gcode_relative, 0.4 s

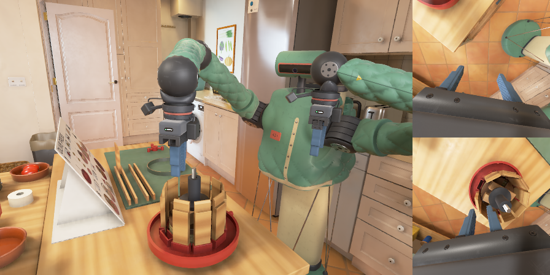R 858 205 239, 1 0 -100, -79 -62 -1, 26. L 492 343 260, 0 0 -100, -94 -34 0, 76. Base. Camera 1150 674 476, -60 -75 -28, -79 62 2

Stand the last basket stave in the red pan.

T1 G91 G1 X-7.5 Y-103.2 Z9.2 A0.2 B-0.1 C23.6 S25.9
T2 G91 G1 X0.6 Y-1.6 Z0.2
